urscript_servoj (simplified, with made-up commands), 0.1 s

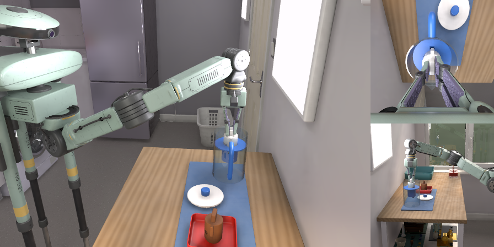R joints 14 116 -85 58 -70 107 126, 796 188 200, 1 0 -100, -98 -21 -1, 11. Torso joints 563. Base. Camera 946 -754 615, -30 87 -39, 95 32 0
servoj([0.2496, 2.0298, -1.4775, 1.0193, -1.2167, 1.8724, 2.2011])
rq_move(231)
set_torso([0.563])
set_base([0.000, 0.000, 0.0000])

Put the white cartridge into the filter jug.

servoj([0.2652, 2.0028, -1.4882, 1.0596, -1.2220, 1.8456, 2.2155])
rq_move(255)
